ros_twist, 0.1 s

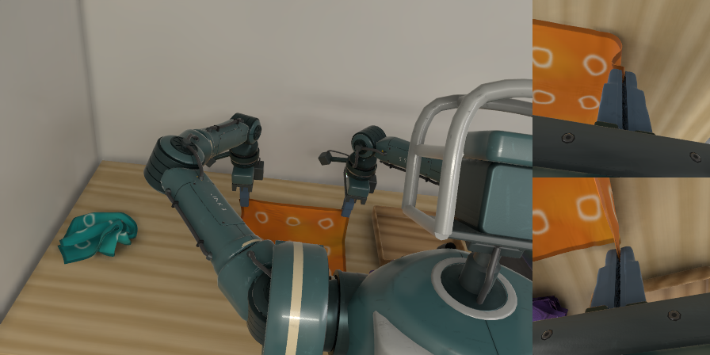R 575 66 913, 7 7 -100, 100 -1 7, 2. L 575 317 912, 6 -6 -100, 100 -1 6, 2. Base. Camera -428 264 1675, 82 0 -57, 6 -99 8

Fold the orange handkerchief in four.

right_twist: {linear: {x: -0.069, y: -0.005, z: 0.006}, angular: {x: 0.04, y: -0.27, z: 0.00}}
right_gripper: {position: 0.000}
left_twist: {linear: {x: -0.066, y: -0.014, z: 0.003}, angular: {x: -0.04, y: -0.27, z: 0.00}}
left_gripper: {position: 0.000}
cmd_vel: {linear: {x: 0.000, y: 0.000}, angular: {z: 0.00}}
